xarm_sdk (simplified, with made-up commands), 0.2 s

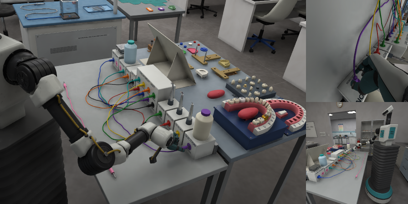R 460 -543 49, 58 -57 -58, 47 82 -34, 12, tips 15 28 124, 15 66 126, 6 44 74, -10 40 66, -22 39 60. Base. Camera -540 -921 1022, 72 40 -57, 53 -84 9
arm.set_servo_cartesian([460.1, -542.8, 49.1, -149.5, 47.7, 173.7])
arm.set_gripper_position(102)
arm.move_thumb(14.5, 28.2, 124.0)
arm.move_index(15.1, 65.6, 125.8)
arm.move_middle(6.4, 43.8, 73.8)
arm.move_ring(-10.3, 40.4, 65.8)
arm.move_little(-21.8, 38.8, 59.8)
base.move(0.0, 0.0, 0.0)

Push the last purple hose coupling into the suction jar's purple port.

arm.set_servo_cartesian([460.0, -542.0, 49.6, -149.3, 47.9, 174.2])
arm.set_gripper_position(104)
arm.move_thumb(14.6, 28.0, 124.1)
arm.move_index(15.1, 65.8, 125.7)
arm.move_middle(6.3, 43.8, 74.5)
arm.move_ring(-10.4, 40.5, 65.2)
arm.move_little(-21.5, 38.7, 59.8)
base.move(0.1, -0.1, 0.0)
